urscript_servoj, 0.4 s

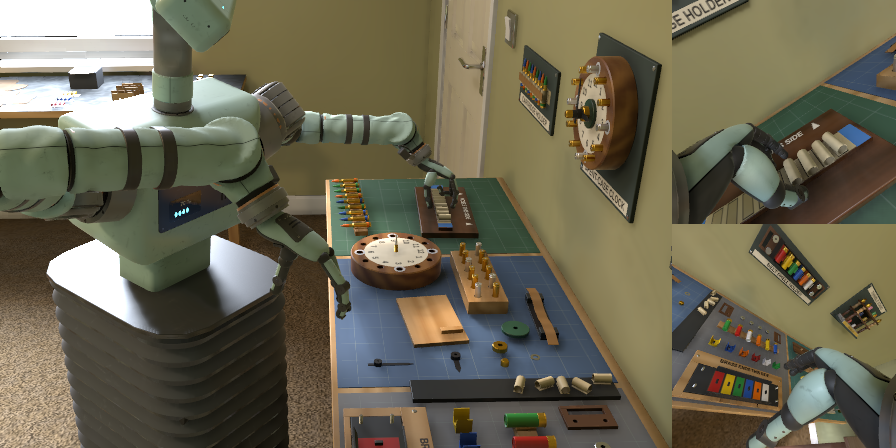R joints 118 76 -90 127 -125 77 -129, 468 -148 276, 1 0 -100, 99 17 1, 81, tips 13 -10 103, 18 89 104, 3 90 105. L joints -44 46 51 89 108 -59 7, 165 685 37, 20 -24 -95, -78 -63 -1, 27, tips 13 -12 105, 13 -66 106, 5 -37 62. Torso joints 223. Base. Camera 1002 -752 753, -57 70 -42, 78 63 -1
servoj([2.0516, 1.3266, -1.5778, 2.2144, -2.1755, 1.3522, -2.2599]) # right
rq_move(0) # right
set_thumb([0.013, -0.010, 0.103]) # right
set_index([0.018, 0.089, 0.104]) # right
set_middle([0.003, 0.090, 0.105]) # right
servoj([-0.7625, 0.8096, 0.8831, 1.5594, 1.8815, -1.0366, 0.1233]) # left
rq_move(170) # left
set_thumb([0.013, -0.012, 0.105]) # left
set_index([0.013, -0.066, 0.106]) # left
set_middle([0.005, -0.037, 0.062]) # left
set_torso([0.223])
set_base([0.000, 0.000, 0.0000])

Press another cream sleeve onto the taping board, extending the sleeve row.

servoj([-0.7723, 0.8098, 0.8897, 1.5688, 1.8852, -1.0385, 0.1293]) # left
rq_move(169) # left
set_index([0.013, -0.067, 0.106]) # left
set_middle([0.005, -0.036, 0.061]) # left
set_base([0.000, 0.000, -0.0001])
